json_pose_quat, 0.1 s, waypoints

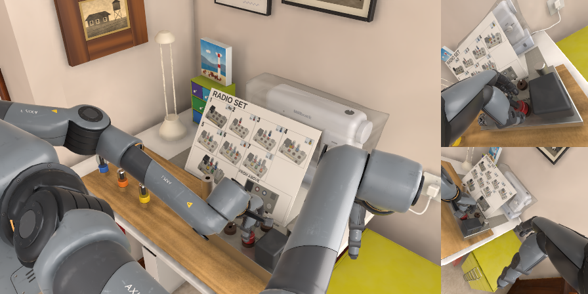R 437 -499 330, 0 0 -100, 96 29 0, 96, tips 17 -13 122, 29 106 123, 6 107 125, -18 107 121. L 512 -241 117, 3 2 -100, -98 -18 -3, 41, tips 17 -16 123, 26 -73 125, 6 -74 125, -13 -41 60. Camera -138 -598 874, 68 47 -56, 56 -83 -1
{"right": {"position": [0.437, -0.499, 0.330], "rotation": [0.001, 0.595, 0.804, 0.001], "gripper": 0.096, "thumb": [0.017, -0.013, 0.122], "index": [0.029, 0.106, 0.123], "middle": [0.006, 0.107, 0.125], "ring": [-0.018, 0.107, 0.121]}, "left": {"position": [0.512, -0.241, 0.117], "rotation": [0.019, -0.769, 0.639, -0.003], "gripper": 0.041, "thumb": [0.017, -0.016, 0.123], "index": [0.026, -0.073, 0.125], "middle": [0.006, -0.074, 0.125], "ring": [-0.013, -0.041, 0.060]}}

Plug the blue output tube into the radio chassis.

{"left": {"position": [0.512, -0.241, 0.116], "rotation": [0.017, -0.769, 0.640, -0.002], "gripper": 0.054, "thumb": [0.017, -0.010, 0.123], "index": [0.026, -0.081, 0.125], "middle": [0.006, -0.082, 0.125], "ring": [-0.013, -0.041, 0.066]}}
